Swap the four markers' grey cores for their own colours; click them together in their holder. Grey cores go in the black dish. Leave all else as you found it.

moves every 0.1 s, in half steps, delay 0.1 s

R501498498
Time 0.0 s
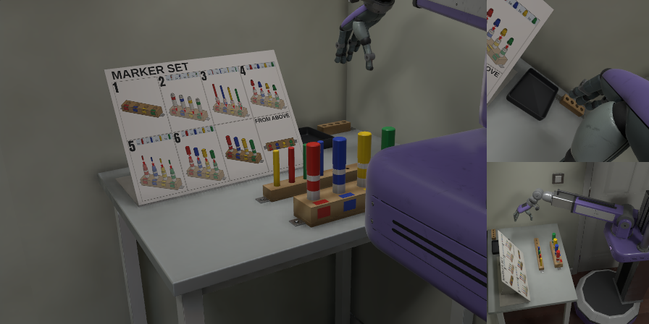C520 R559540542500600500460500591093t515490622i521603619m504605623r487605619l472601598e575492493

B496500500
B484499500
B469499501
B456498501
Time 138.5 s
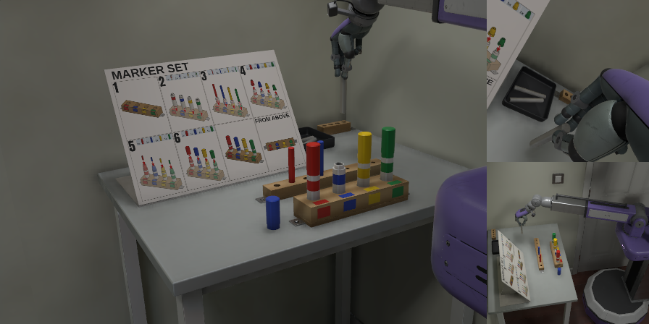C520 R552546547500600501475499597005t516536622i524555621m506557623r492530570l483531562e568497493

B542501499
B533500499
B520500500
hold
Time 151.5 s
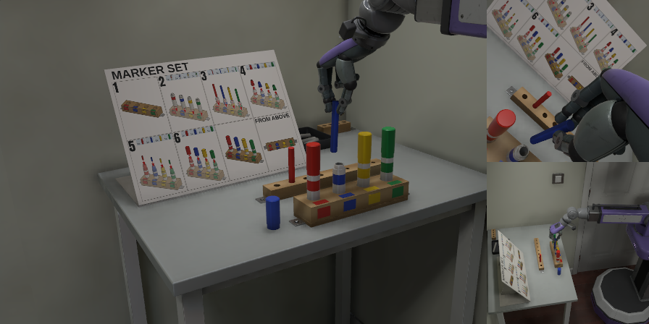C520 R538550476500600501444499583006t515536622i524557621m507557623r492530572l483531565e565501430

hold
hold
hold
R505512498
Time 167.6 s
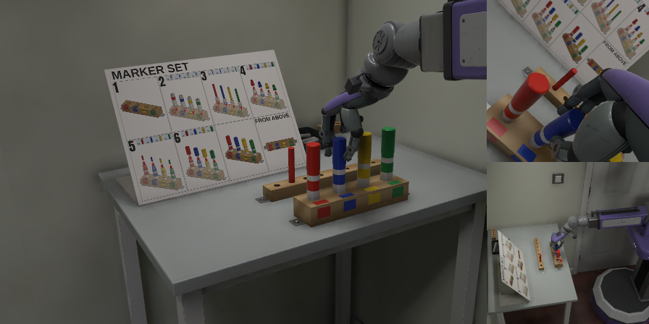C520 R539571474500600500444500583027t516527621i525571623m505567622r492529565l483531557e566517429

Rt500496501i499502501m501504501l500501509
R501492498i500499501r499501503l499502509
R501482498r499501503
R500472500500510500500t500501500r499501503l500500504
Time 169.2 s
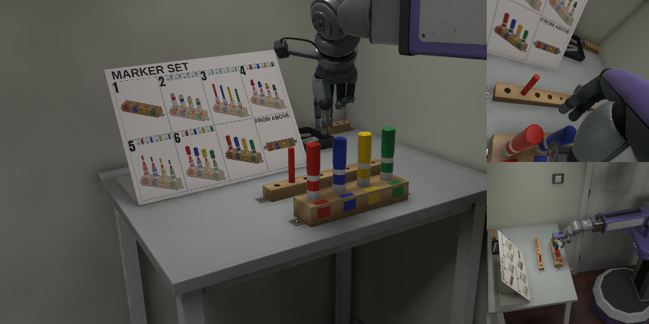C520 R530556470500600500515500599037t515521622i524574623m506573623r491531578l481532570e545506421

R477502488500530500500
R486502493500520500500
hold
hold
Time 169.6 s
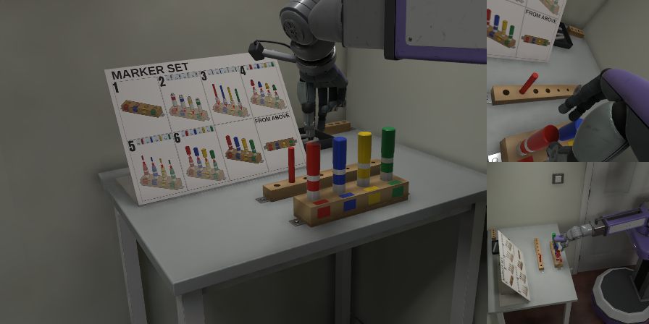C520 R526557468500600500533500595037t515521622i524574623m506573623r491531578l481532570e535506420

R503498499
hold
R501504498t500502500i500498500m500498500
R503522499t500504499i499495499m500497499r500500499l501500500
R502544501t500502500i500498500m500499500r499500500
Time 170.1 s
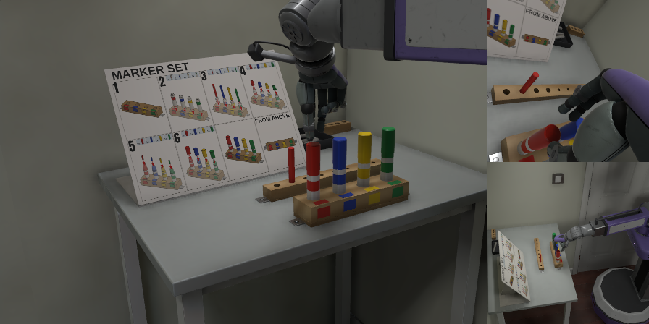C520 R526558468500600500532500595035t515522622i524572623m506572623r491531578l481532570e535506420

R502562501m500499500r499500500
R502570501i500501500r500499500
R503564499r501500500
R503548499
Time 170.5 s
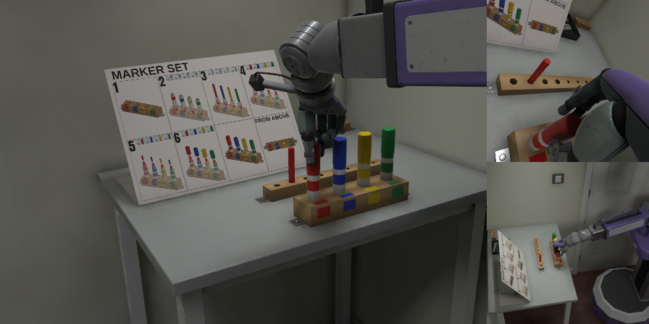C520 R526571468500600500532500595032t515524622i524571623m506571623r491531578l482532570e535516420

R501530498
R501516498
hold
hold
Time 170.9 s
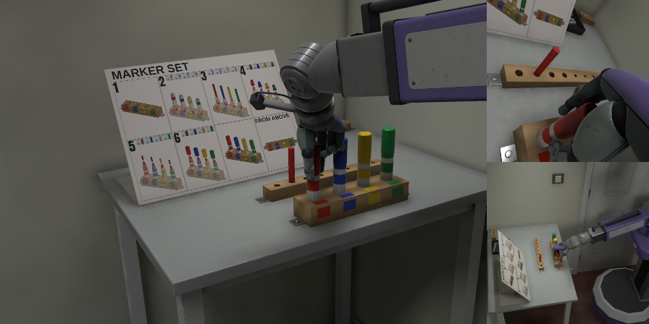C520 R526577468500600500532500595032t515524622i524571623m506571623r492531578l482532570e535522420

R502498501i500499500m500499500
Rt500504500i500495500m500496500
Rt500508500i500492500m500493500
Rt500510500i500494500m500490500
Rt500504500i500494499m500495500
Ri500498500m500499500
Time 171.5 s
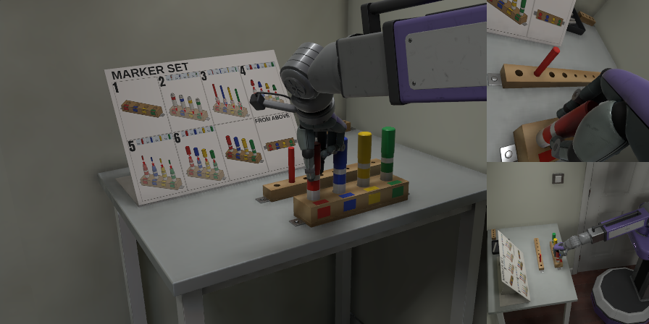C520 R526577468500600500532500595019t515530622i524564623m506564623r492531578l482532570e535523420

Rt501515494i499492498m500493496r500499497l500500499
Rt503528487i498487496m499487493r500499496l501499496
Rt504534482i497482494m499483491r500499496
R501496498t504532483m499484492r500499496l502499496
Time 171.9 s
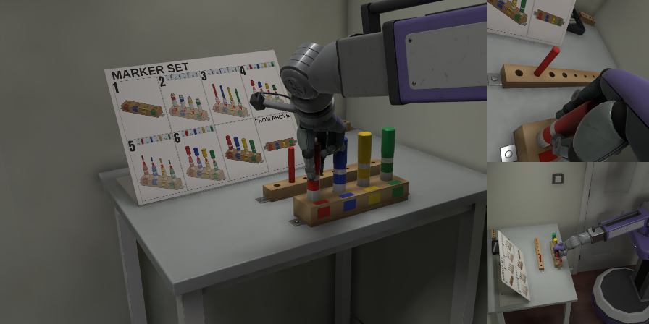C520 R526577468500600500532500595015t516532621i524562623m506562622r492531576l482532568e535523420

R500494496503500499500t504531484i497482494m500484492r500499496l502500496
R500494491508500498500i497481494r500499496l501500496
R499496486514500496500r500499496l501499496
R496496482514500494500r500499496l500499496
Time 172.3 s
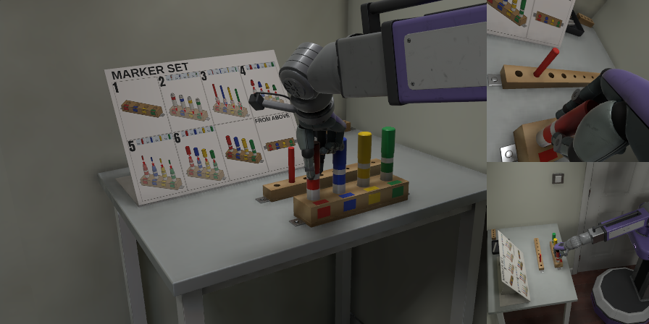C520 R526576467501600503532497595014t516533621i524562623m506562622r492530572l484531563e534523419

R495498484512500495500i496482494r500499496
R497498485507500499500i496481494m499482492r500499496l500500498
R497496485504500500500t503529485i496479493r500500496l500501498
R497494485t503527486m498479490
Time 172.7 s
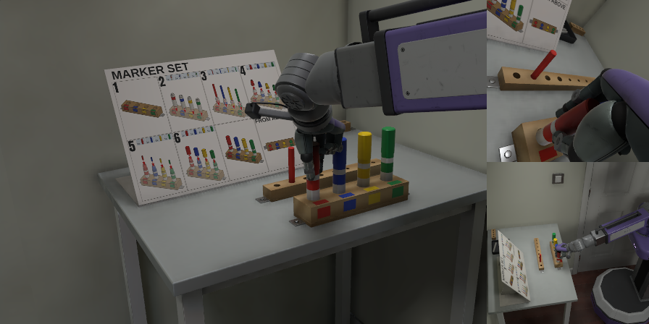C520 R525576466504599511532488594014t516535620i525565623m507565623r492528568l483530559e533525413

R497490485
R497486485t503527485i494478494m500480491r500500497
R496484486
R495486488
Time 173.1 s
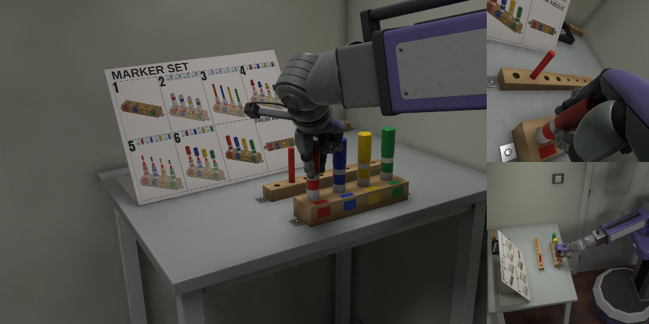C520 R525575464504599512533488594011t516539620i527568624m503562622r492528565l483531557e533524411

R493486487t502523488i495478494m500484492
R495496493497498501500t501511496i497490499m499492497r500500499
R497504501t500499500i499500500m499500500r500500501
R502508508492500502500i499500500
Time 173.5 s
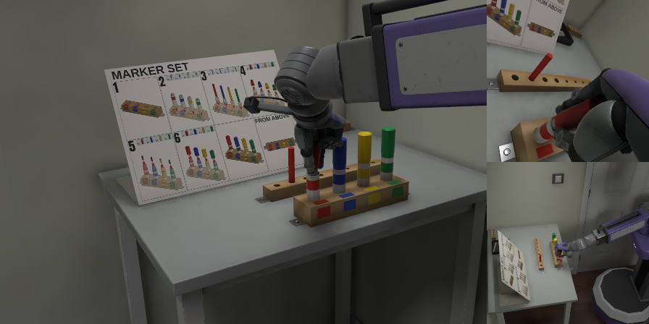C520 R525573464504599511532488594012t516539620i527569624m505564623r493528564l483531557e533522411

R504508514489500503500i500499500
R507506517486500504500i500499500r500500499
R507504517486500504500t501500500i500501500m501501500r500500499
R507504513491500504500m501502500
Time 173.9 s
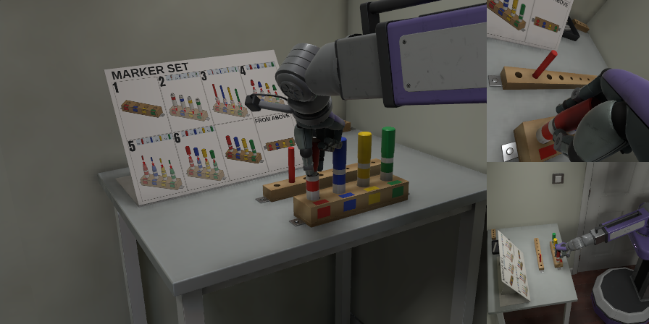C520 R525575466502600505532495594016t516537620i527570624m504565624r493528565l483531557e533522416

R503506506t500500499m501502499
R504504502499500502500t500496499i499504499m500505499r500500501
Rt499489501i498505499m501508499r499501506l500500502
R502498501t499487502i498502499m501506500l500500509
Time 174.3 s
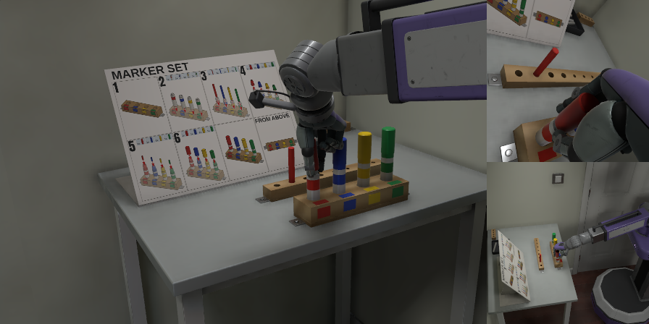C520 R526576467500600500533500595020t517535620i527572624m505568623r493528565l483531557e535522419

Rt499492502i498498500m501501500r499502509l499501507
R502488501500488500500t499497501r500501504l499501506
R504476502500472500500r500501503
R504468502500460500500i500499500r500501503l500501505
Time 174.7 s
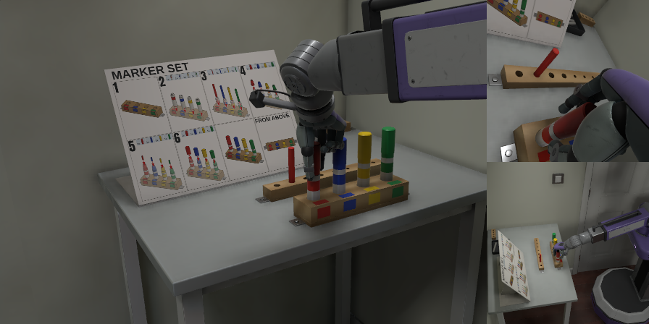C520 R525575468500600500530500595034t516523622i524573623m506572623r492530574l482531565e535521420

R503468499500458500500l500501505
R503476499500470500500i500499500r500501502
hold
hold
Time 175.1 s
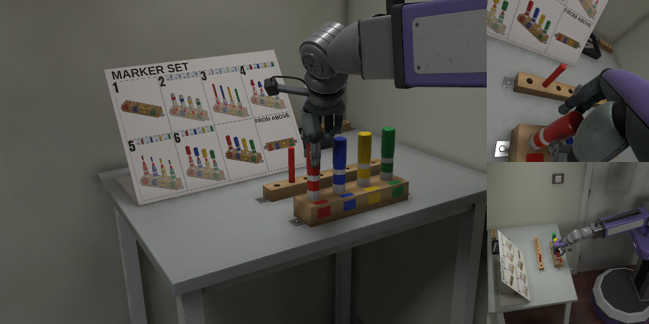C520 R526570468500600500504500600033t515523622i524572623m506572623r492531578l482532570e542516419

hold
hold
Ri500497500
Rt500504500i500494500m500496500
Rt500507500i500493500m500493500
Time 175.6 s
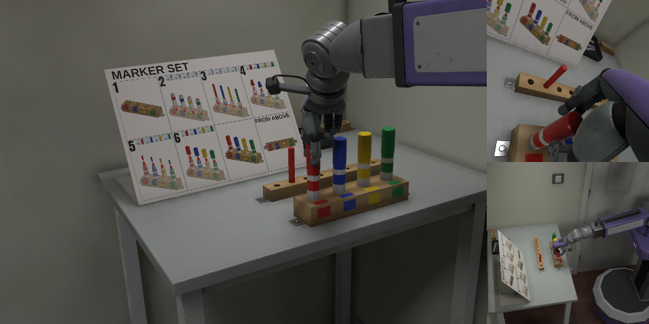C520 R526570468500600500504500600032t515523622i524570623m506572623r492532578l482532570e542516419

Rt500510500i500493499m500490500
Rt500509500i500493499m500495500
Rt500499500i500499500
Rt500505498i499497500m500498499
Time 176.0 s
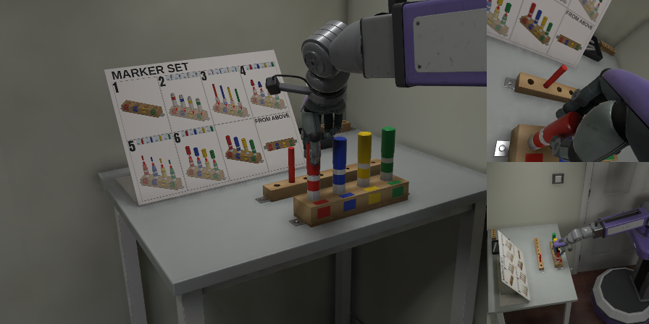C520 R526569468500600500504500600019t515530623i524564623m506564623r492532578l482532570e542516419

Rt501511496i498494499m500495498r500499496l501499497
Rt502516494i498492498m500493497
R502492501500488500500r500499496l502499496
R502482501500472500500t502516495i499491498m499492497r500499496l502500496
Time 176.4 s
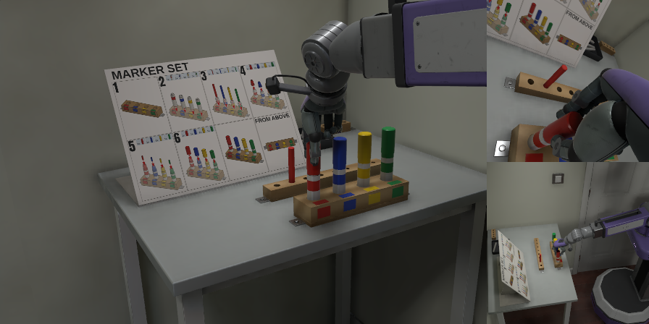C520 R526570468500600500503500600018t515530622i523563623m507563623r492531575l482531567e542516419

R503472499500462500500r500499496l502500496
R503466499500458500500t501515495r500499496l501499496
R503474499501470503500r500499496l500499496
R503488499501486503500r500499496l500499496
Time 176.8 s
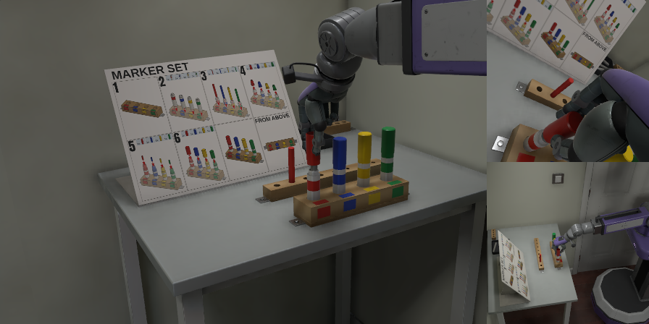C520 R526564468501600500477500597017t515530622i524563623m506563623r492529571l484531562e547512420

Rr500499496
R500498500r500499496l500501498
R502498501
R500490500500498500500t501514496i499492498m500494498r500500497l500501499
R493470496500490500500t501512496
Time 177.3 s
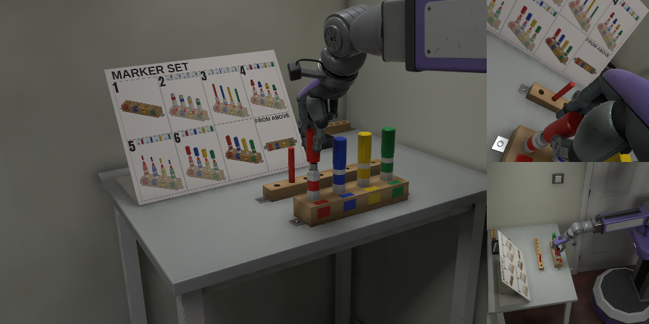C520 R526564468500600500474500597017t515530622i524563623m506563623r492528566l483531558e549511420

R476458490500482500500i499493498m500495498r500501498
R447468476500474500500t500511497i499494499r499501498l501500500
R422492468500468500500
R419524466500466500500t500510497
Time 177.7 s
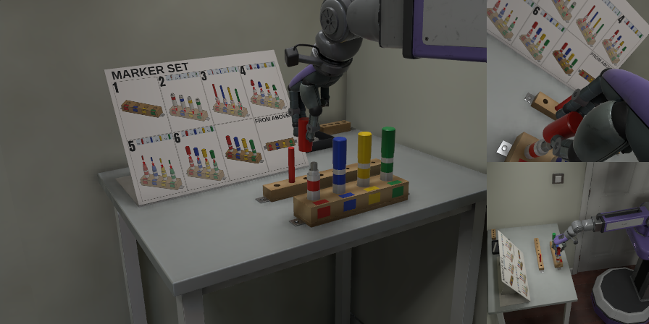C520 R520557466500600500463500593018t515530622i524563623m506563623r492529564l483531557e547506419

R434554472499470502500
R464580483499480502500i499495499m500496499
R488598493t501510497
R499606497
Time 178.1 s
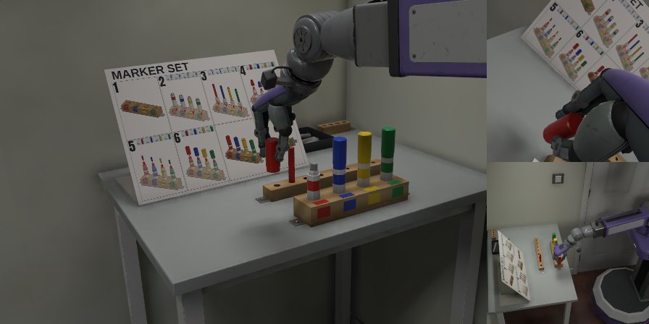C520 R506567460500600500445500584018t514530622i524562623m506563623r492529564l483531556e539514418

R503600499t502510497
R503582499
R503564499
R503540499500498500500
